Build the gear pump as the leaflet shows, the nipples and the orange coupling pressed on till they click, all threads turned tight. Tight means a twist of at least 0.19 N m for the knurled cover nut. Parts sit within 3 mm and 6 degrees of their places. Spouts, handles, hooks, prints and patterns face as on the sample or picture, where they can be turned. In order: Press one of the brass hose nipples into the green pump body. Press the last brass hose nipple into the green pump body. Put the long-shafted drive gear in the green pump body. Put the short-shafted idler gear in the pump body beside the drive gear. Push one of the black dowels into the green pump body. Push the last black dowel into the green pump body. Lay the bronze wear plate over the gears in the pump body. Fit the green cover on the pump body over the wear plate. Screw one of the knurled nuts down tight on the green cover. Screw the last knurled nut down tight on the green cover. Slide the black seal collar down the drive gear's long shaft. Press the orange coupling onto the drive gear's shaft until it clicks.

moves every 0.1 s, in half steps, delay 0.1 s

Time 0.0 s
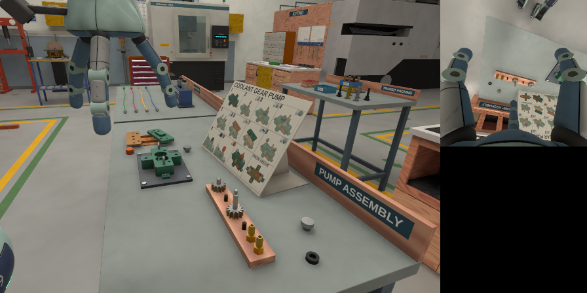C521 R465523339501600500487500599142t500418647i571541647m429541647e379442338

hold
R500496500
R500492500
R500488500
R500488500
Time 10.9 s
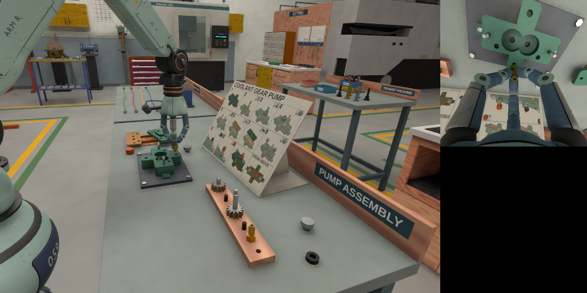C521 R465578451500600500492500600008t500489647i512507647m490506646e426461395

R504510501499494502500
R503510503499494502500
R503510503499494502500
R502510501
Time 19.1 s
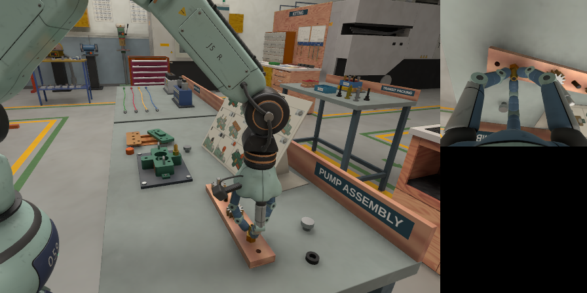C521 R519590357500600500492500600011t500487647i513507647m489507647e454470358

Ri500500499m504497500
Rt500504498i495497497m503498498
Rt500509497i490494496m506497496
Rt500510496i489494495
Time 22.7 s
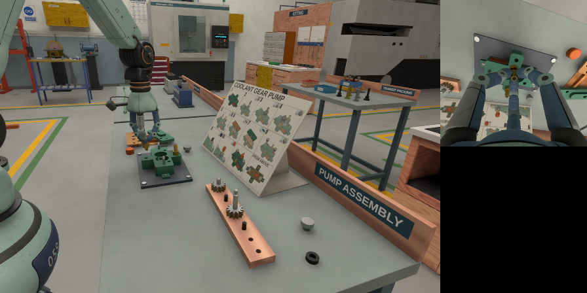C521 R442575443501600499492501600008t500488647i512507647m491506646e414451385

R500520500
Rt500507496i492493495m505497497
R500500500
hold
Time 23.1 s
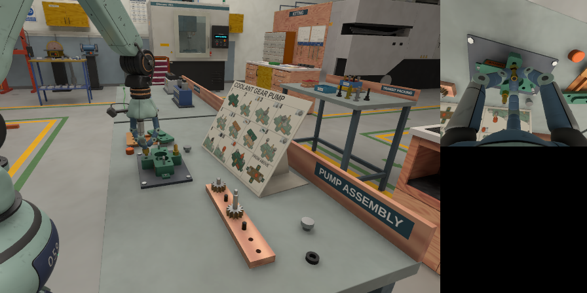C521 R442579443500600500492500600009t500488647i512507647m491506646e416453389

Ri491492495
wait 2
R500502500
R500504500501502504500t501508496i491492494m506496496
R502506501500504506500
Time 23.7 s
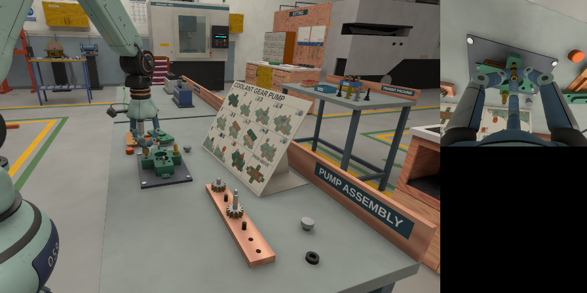C521 R442579443500600500492500600009t500488647i512507647m491506646e416453389

R502506501500504506500t501509496i490492494
R500506500501504504500
R500508500i490491494m507496497
R500510500
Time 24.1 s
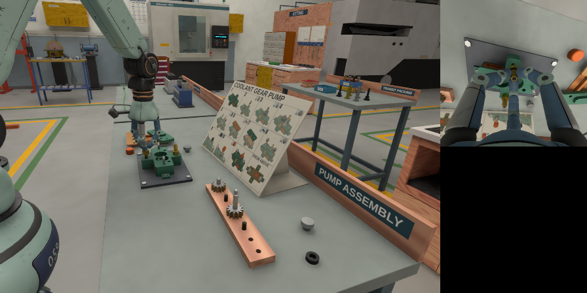C521 R442581443496600501495499600008t500488647i512506647m490506646e418454390

R500512500
R500512500t501510496m508495496
R500510500
R500508500t501510495i489491493
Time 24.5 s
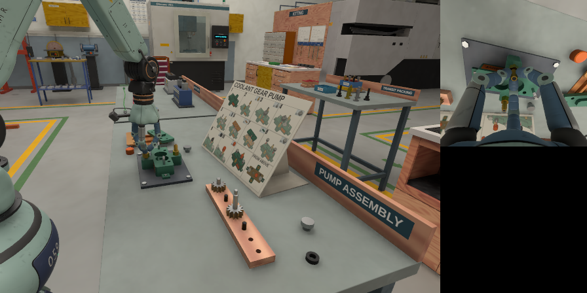C521 R442583443496600500495499600008t500488647i512506647m491505646e419455391

Rt501510495
Rt501510495m508495495
Rt501510495
hold
R500504500t501515492i482487488m515491490
R500508500t501521488i476483482m521487484
R500512500t501521488i475483481m522487484
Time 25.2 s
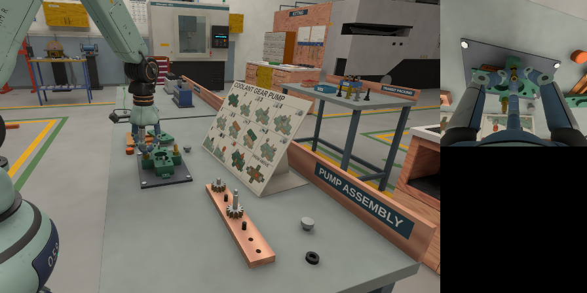C521 R442584443496600501495499600007t500488647i512506647m491505645e419455392

R500514500t501521487
R500518500t501520488m521487485
R500520500i474486482m522487483
R499524502
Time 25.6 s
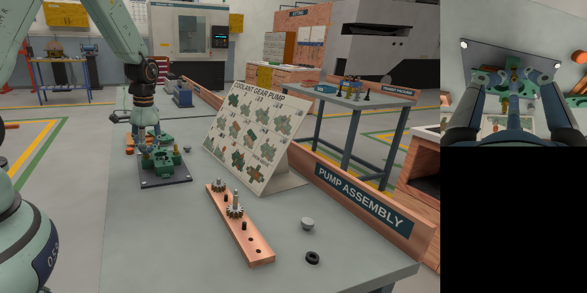C521 R442584443496600501495499600006t500489646i511506646m492505645e419456392

R499528502
R500530500
R499532502
R499534502
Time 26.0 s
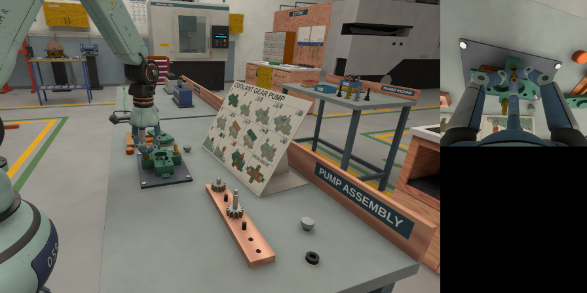C521 R442585443496600501495499600006t500489646i511506646m492505644e419456392

hold
Rm521488486
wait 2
R500516500t500511495i486493493m511494494
R500502500t500501500i499500500m501500500
R500502500498500499500t500498500i501501500m499501500
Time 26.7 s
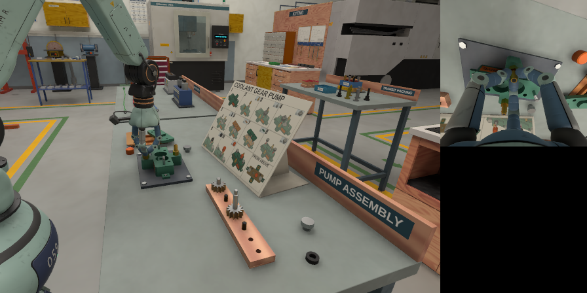C521 R442585443496600501495499600007t500488646i512506646m492505643e419456392

Rt500496500i503502500m497502500
Rt500496499i503502499m497502499
Rm497501500
Rt500497500
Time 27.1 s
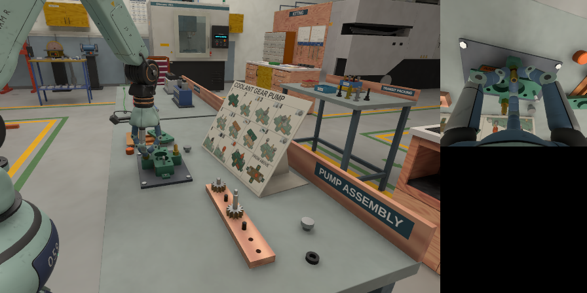C521 R442585443496600500495500600014t500484647i514507646m490506644e419456392

R498498499t500499500i501501501m498501502
R498486499t500499500m497502502
R500468500501500498500m497502502
R502442499501500496500i500501500
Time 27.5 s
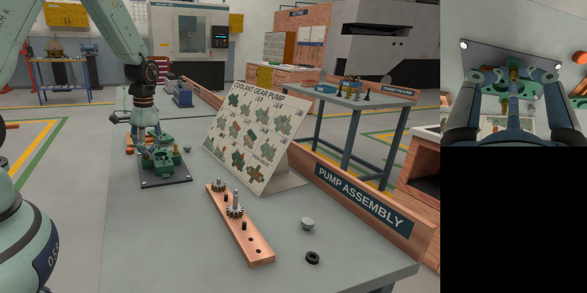C521 R442584443496600500495500600019t500482646i516509646m487508645e419456392

R507422492499500496500i500501500m498501501
R533434468499504496500
R561460445499506498500
R578482430500508500500
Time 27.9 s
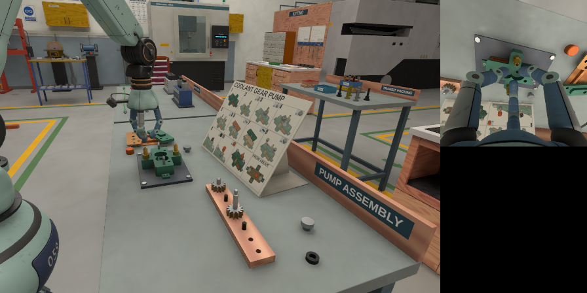C521 R447570439500600501497499600021t500481646i516509646m484509646e414449380

R582496425500508500500
R579502426499508498500
R581502426499508498500
R585502426498508499500
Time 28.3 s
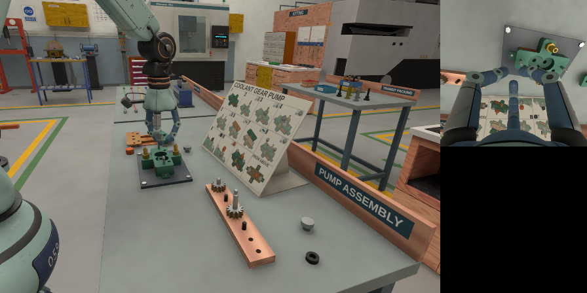C521 R464568422500600501503499600021t500481646i516509646m484509646e418449374

R584504425498506499500
R581504426500506500500
R582502425500508500500
R584502425499508498500
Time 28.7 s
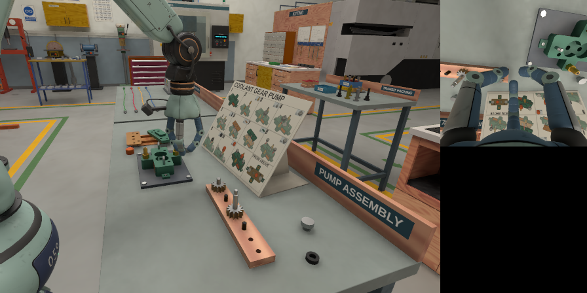C521 R482568406499600501508499600021t500481646i516509646m484509646e425451371

R584502425499508498500
R584502425498508499500
R580504428498508499500
R577514432499508498500
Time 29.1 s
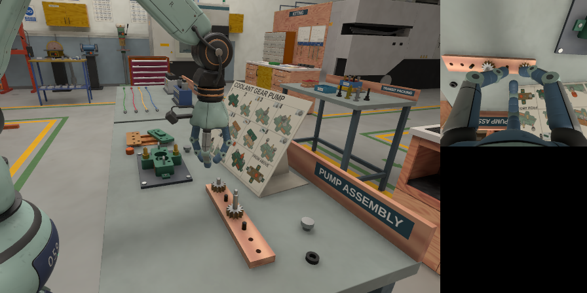C521 R497569392499600501513499599021t500481646i516509646m484509646e432454369

R566524443499506498500
R543530461
R520528483500502500500
R505516497
